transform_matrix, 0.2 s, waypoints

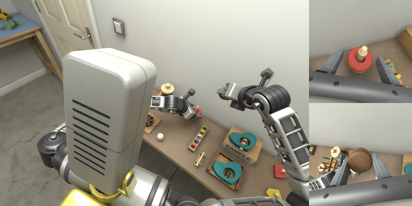R 471 -236 306, 65 34 -68, 19 -94 -29, 48. L 539 -151 71, 56 -53 -64, -69 -72 -1, 74. Base. Camera -24 -142 736, 60 24 -77, 41 -91 3
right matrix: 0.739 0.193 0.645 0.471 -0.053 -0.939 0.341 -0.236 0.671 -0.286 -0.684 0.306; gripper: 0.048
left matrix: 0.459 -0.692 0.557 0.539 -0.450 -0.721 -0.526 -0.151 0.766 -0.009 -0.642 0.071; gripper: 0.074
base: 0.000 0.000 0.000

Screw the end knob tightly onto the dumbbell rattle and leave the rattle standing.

right matrix: 0.739 0.193 0.645 0.471 -0.053 -0.938 0.341 -0.236 0.671 -0.287 -0.684 0.306; gripper: 0.030
left matrix: 0.431 -0.705 0.564 0.539 -0.439 -0.710 -0.551 -0.151 0.788 -0.011 -0.615 0.062
